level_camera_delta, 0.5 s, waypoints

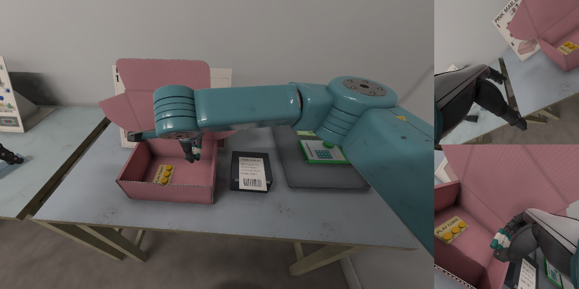R -66 347 316, 2 100 0, 7 0 100, 45, tips 16 15 124, 21 75 125, 4 76 125. L -446 291 178, 0 100 0, 10 0 -99, 96, tips 15 12 123, 21 -106 124, 4 -106 125. Base. Head -6 46. Camera 492, 0 72 70, 100 0 0

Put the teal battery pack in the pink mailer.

R483501502501500501485t501513498i500491499m500496499 L500500500500500500500
